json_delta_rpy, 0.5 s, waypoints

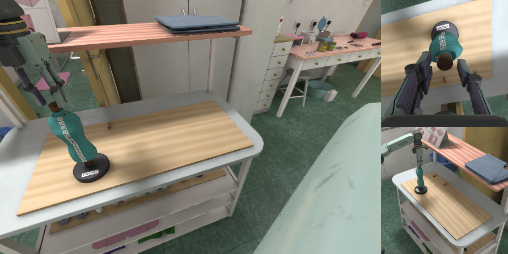R 747 -54 314, 0 0 -100, 59 81 0, 42. Base. Head -43 40. Camera 218 -58 542, 56 -52 -64, -68 -73 0

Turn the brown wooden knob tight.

{"arm": {"position": {"x": -62.4, "y": 4.6, "z": 3.8}, "rotation": {"roll": -1.6, "pitch": -1.9, "yaw": -0.7}, "grip": 0.54}, "base": {"forward": 0.1, "left": 0.1, "turn_left": 0.0}}
